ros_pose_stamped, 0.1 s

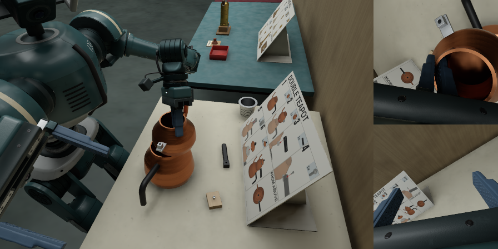R 356 -370 440, 91 4 -40, -10 -94 -34, 110. L 382 -36 243, 12 -48 -87, -56 69 -46, 6. Base. Camera 543 -512 706, -21 72 -66, 97 23 -5
right_pose: {position: {x: 0.3563, y: -0.3704, z: 0.4399}, orientation: {x: -0.826, y: 0.138, z: -0.534, w: 0.116}}
right_gripper: {position: 0.1100}
left_pose: {position: {x: 0.3815, y: -0.0361, z: 0.2434}, orientation: {x: 0.303, y: -0.918, z: 0.254, w: 0.016}}
left_gripper: {position: 0.0061}
base: {forward: 0.0000, left: 0.0000, turn_left: 0.000}

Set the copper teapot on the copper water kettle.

right_pose: {position: {x: 0.3561, y: -0.3703, z: 0.4400}, orientation: {x: -0.826, y: 0.138, z: -0.534, w: 0.116}}
left_pose: {position: {x: 0.3615, y: -0.0240, z: 0.2379}, orientation: {x: 0.303, y: -0.919, z: 0.253, w: 0.017}}
left_gripper: {position: 0.0000}
base: {forward: -0.0002, left: 0.0001, turn_left: 0.000}
